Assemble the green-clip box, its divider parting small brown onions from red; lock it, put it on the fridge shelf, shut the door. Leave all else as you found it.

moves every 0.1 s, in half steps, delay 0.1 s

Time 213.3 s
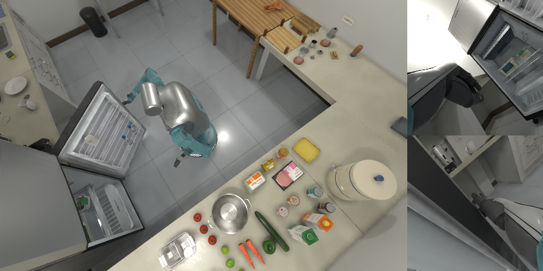C569 R280876460493529404403519513000t565596580i523581605m505585611e359820528 L416906331450549429528587541011t515466624i521441625m504440625e487851350

R606500465498478500500e538488524
R605500461498476500500e532488519
R601500454500476500500
R596500448500478500500m500499501
R593500441500478498500
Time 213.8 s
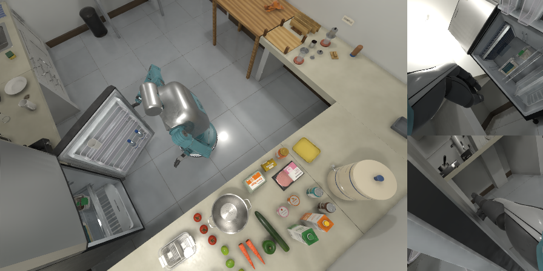C569 R308876450512529405402519493000t565596580i523581605m505584611e369816534 L416906331450549429528587541011t515466624i521441625m504440625e487851350

R590500433500476498500
R584500426498476500500
R579500422498476500500
R575500417500476500500
R572500413500478500500m500501500
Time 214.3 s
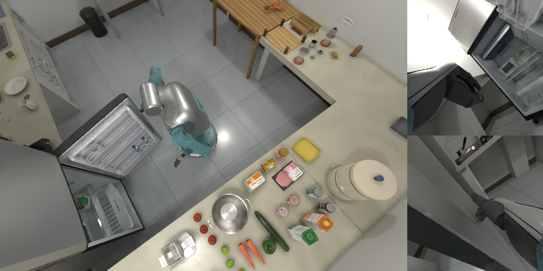C569 R331876431532528409406520473000t565596580i523581605m505584611e370820533 L416906331450549429528587541011t515466624i521441625m504440625e487851350

R568500411500482500500
R562500408500488500500
R560500406500492500500
R558500404500494500500
R558500404
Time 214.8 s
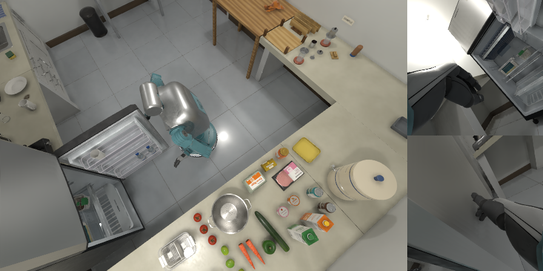C569 R348876407542528414410520462000t565596580i523581605m505584611e368833524 L416906332450549429528587541011t515466624i521441625m504440625e487851350

R555500401
R553500401e520570422
R549500399e517564415
R543500398e522560408
R537500401e524552406
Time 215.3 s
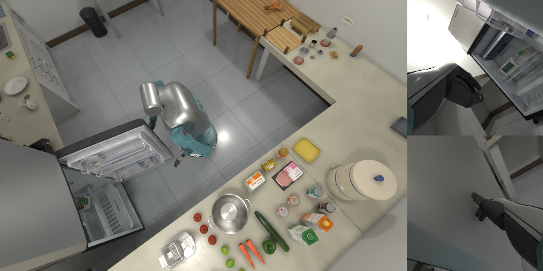C569 R362876380543528414410520461000t565596580i523581605m505584611e373852505 L416906332450549429528587541011t515466624i521441625m504440625e487851350

R530500405e522542408
R526500410
R521500416
R516502421
R514500425
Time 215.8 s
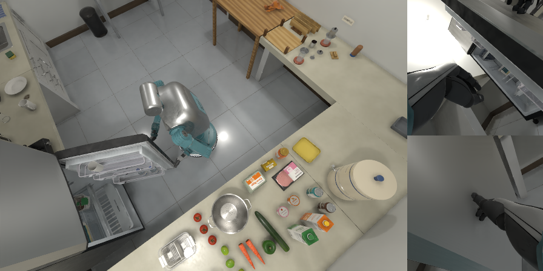C569 R369876356543528414410520461000t565596580i523581605m505584611e379862481 L416906331450549429528587541011t515466624i521441625m504440625e488851350

R511500431
R508500443
R503500468
hold
hold
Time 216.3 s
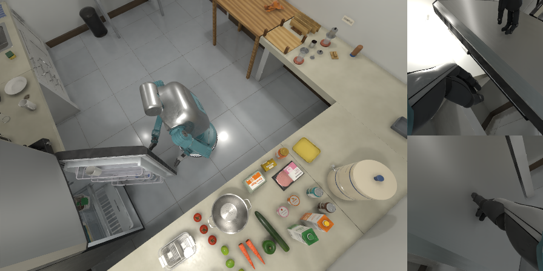C569 R372876342543528414410520461000t565596580i523581605m505584611e382864465 L416906331450549429528587541011t515466624i521441625m504440625e488851349

hold
hold
R500500498
R502500480
R504500464e496496465
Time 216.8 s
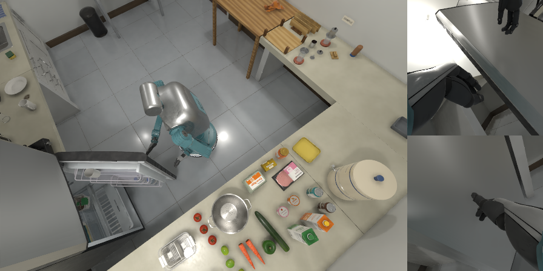C569 R372876342543528414410520461000t565596580i523581605m505584611e382864465 L416906331450549429528587541011t515466624i521441625m504440625e487851350

R503500472e493496473
R501500490e497498490
Re500500498
hold
hold
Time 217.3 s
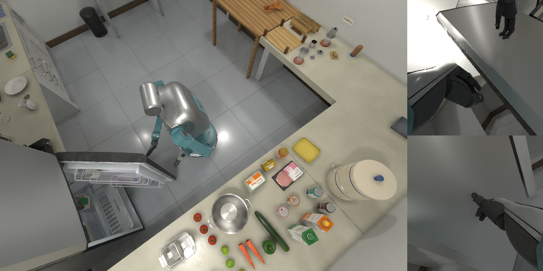C569 R372876337543528414410519461000t565596580i523581605m505584611e381863460 L416906331450549429528587541011t515466624i521441625m504440625e487851350

R496500516 L484500498
R490500535 L464500496
R484502561 L436500493
R477500580 L419500489
R474500596 L413498489
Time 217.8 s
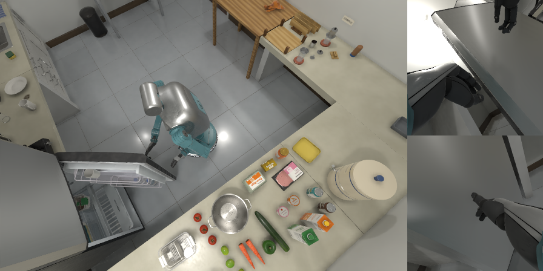C569 R370876346543528414410520461000t565596580i523581605m505584611e380863467 L406906330450549429528587541011t515466624i521441625m504440625e484853350

R471500602 L417496489
R473500600 L421496490
R474500590e472466590 L423496488
R481500568e477470568 L424490476502500498500
R487500547e485478545 L424482460504500496500
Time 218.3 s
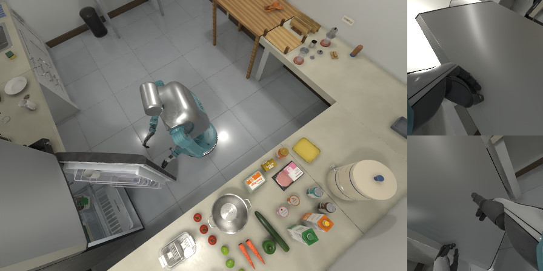C569 R363876371543528414410519461000t565596580i523581605m505584611e375858492 L384905327451549428528587541010t515466624i521441625m504441625e471860351

R493500523e494490521 L428474442504502496500
Re497496506 L429466426504502496500
L430462420506500497500
L430460422506500497500m500497502
L428460424507500495500
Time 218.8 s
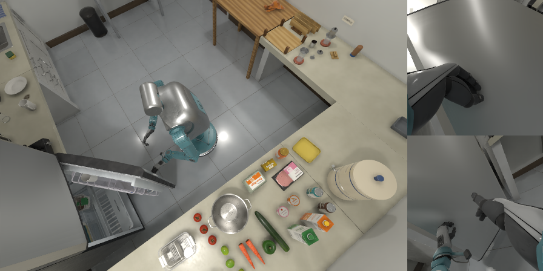C569 R361876376543528414410519461000t565596580i523581605m505584611e373855498 L365897310452554431531584545010t515466624i521441625m504441625e462861343

L427458426507500495500m500499500
L425456428509502495500e448496460
L425456430509502495500e444492460
L423454431507500495500e437490465
L423454433507500495500
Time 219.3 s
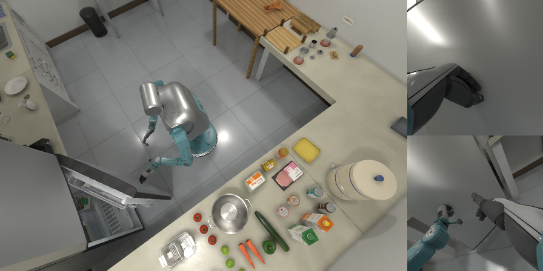C569 R361876376543528414410519461000t565596580i523581605m505584611e373855498 L346886291455561435535579550010t515466624i521441625m504441625e449860334

L422452435509500495500
L424450436509500495500
L424446438509500495500m501498501
L424446438509500495500
L426446440509502495500e421458466
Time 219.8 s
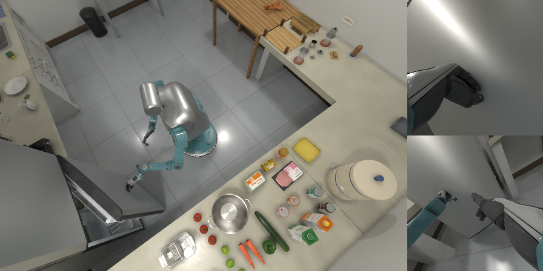C569 R361876376543528414410519461000t565596580i523581605m505584611e373855498 L325873275458567439538574556010t515466624i521441625m504441625e430856327

L430446440509502495500m500498501e425452466
L441452448509500495500e432452473
L450460459509500495500
L461468466m499500500
L467472470504500496500m499501499
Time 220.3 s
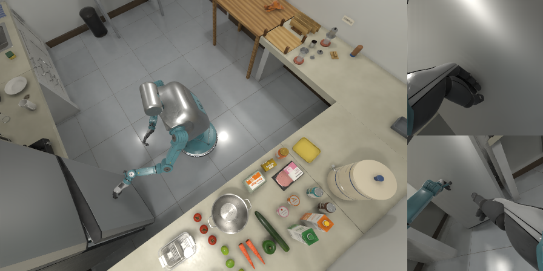C569 R361876376543528414410519461000t565596580i523581605m505584611e373855498 L309861261461574444542568561011t515466624i521441625m505439626e411844320

L472478475504500496500
L478482480
L484486482502500498500
L484486484
L485486486502500500500
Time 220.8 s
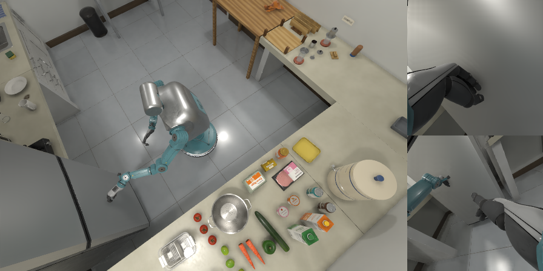C569 R361876376543528414410519461000t565596580i523581605m505584611e373855498 L303856255463576446543565562011t515466624i521441625m504440625e402836318

L487490489502500500500
L493494493
hold
Li500496501m501498501
Lm501497502
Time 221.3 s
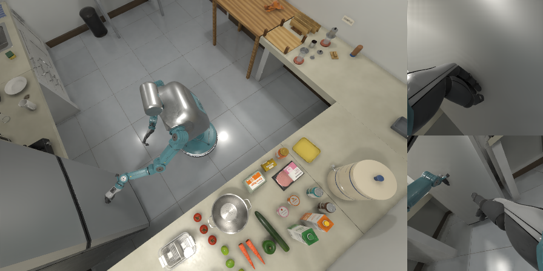C569 R362876376543528414410519461000t565596580i523581605m505584611e373855498 L301855253463576447543564563008t515466624i521444624m504443624e399833318

Li500495502
L502500502t500506500i500488502m500490502
L513502509t500511500i500480501m500482501
L528504519t500514500i500475500m500478500
L549508533i501478499m500482499
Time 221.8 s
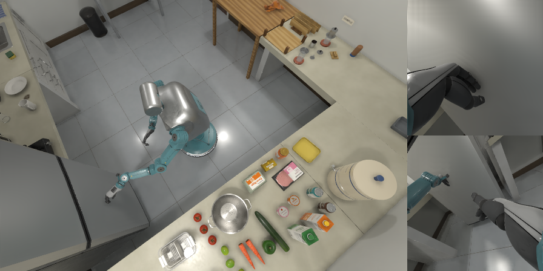C569 R361876376543528414410519461000t565596580i523581605m505584611e373855498 L303855255463576447543565563027t515473624i521432626m504431626e401834318

L564514545i500493499m500496499
L573516552i500504500m500504500e583552499
L575514552i500508500
L569514550
L556512540i500503500
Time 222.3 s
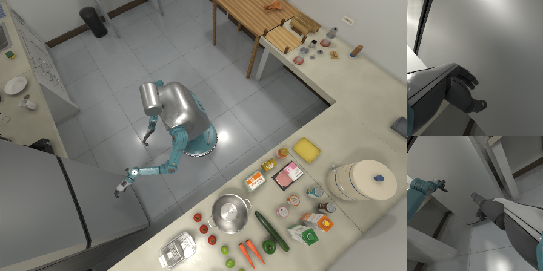C569 R361876376543528414410520461000t565596580i523581605m505584611e373855498 L320858267463576447543565563042t515481624i521424625m504425625e419847318

L541508528500500498500
L524504517
hold
L502502500
hold
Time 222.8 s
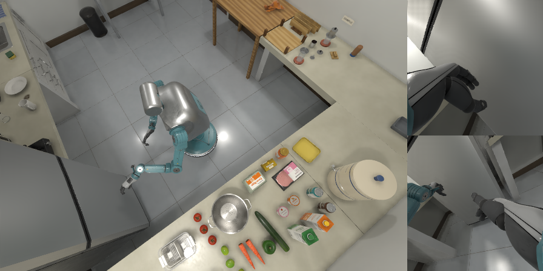C569 R361876376543528414410519461000t565596580i523581605m505584611e373855498 L328859272463577447544564563041t515481624i521425625m504425625e429851319

L500500500
hold
hold
hold
hold
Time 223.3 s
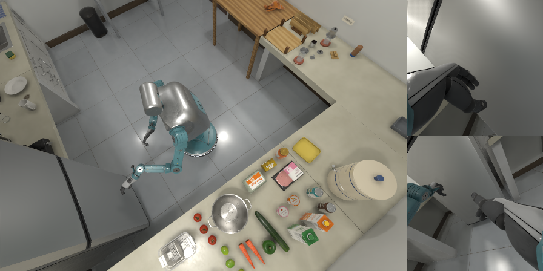C569 R361876376543528414410519461000t565596580i523581605m505584611e373855498 L328859272464577447544564563041t515481624i521425625m504425625e429851319

hold
hold
hold
hold
hold
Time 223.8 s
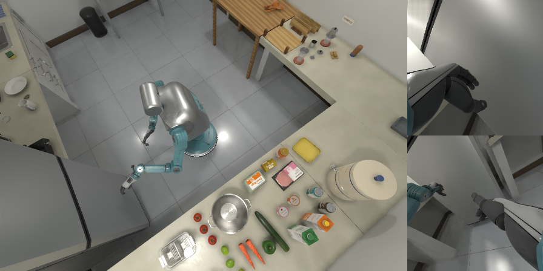C569 R361876376543528414410519461000t565596580i523581605m505584611e373855498 L328859272464577447544564563041t515481624i521425625m504425625e429851319

done
